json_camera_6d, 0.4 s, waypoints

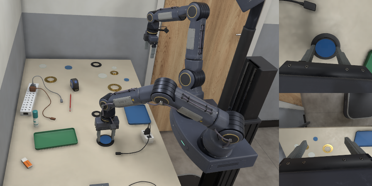R 59 -255 1869, -12 83 55, 27 56 -78, 110. L -170 226 1520, -13 83 55, -95 5 -30, 59. Base. Camera 1058, 13 -83 -55
{"right": {"position": [0.059, -0.255, 1.869], "rotation": [0.954, -0.053, 0.295, 0.273, 0.558, -0.784], "gripper": 0.110}, "left": {"position": [-0.170, 0.226, 1.520], "rotation": [0.274, 0.559, -0.782, -0.953, 0.052, -0.297], "gripper": 0.059}, "base": [0.000, 0.000, 0.000]}

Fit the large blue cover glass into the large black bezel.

{"right": {"position": [0.059, -0.255, 1.869], "rotation": [0.954, -0.052, 0.295, 0.273, 0.559, -0.783], "gripper": 0.110}, "left": {"position": [-0.170, 0.226, 1.520], "rotation": [0.276, 0.562, -0.780, -0.953, 0.054, -0.299], "gripper": 0.074}, "base": [0.000, -0.001, 0.000]}
